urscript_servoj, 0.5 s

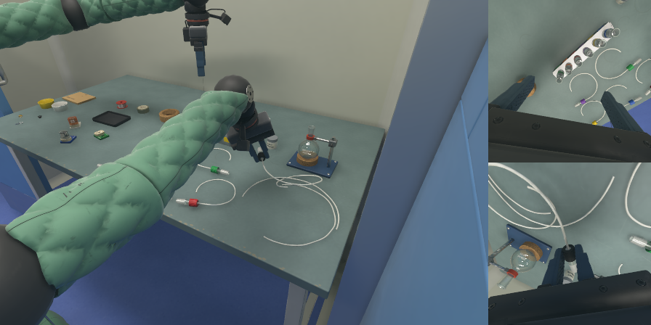R joints 80 7 -83 72 -115 71 -27, 942 205 77, 35 21 -91, -93 0 -36, 19. L joints 97 64 -87 96 94 -98 33, 788 479 245, 0 0 -100, 0 -100 0, 110. Torso joints 603. Camera 840 -435 495, 7 82 -56, 100 -9 -1
servoj([1.4010, 0.1295, -1.4525, 1.2554, -2.0005, 1.2474, -0.4660]) # right
rq_move(211) # right
servoj([1.6869, 1.1121, -1.5170, 1.6799, 1.6325, -1.7164, 0.5736]) # left
rq_move(0) # left
set_torso([0.603])

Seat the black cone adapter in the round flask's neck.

servoj([1.4051, 0.1116, -1.4556, 1.2431, -2.0158, 1.2664, -0.3975]) # right
rq_move(255) # right
servoj([1.6873, 1.1124, -1.5169, 1.6807, 1.6324, -1.7169, 0.5746]) # left
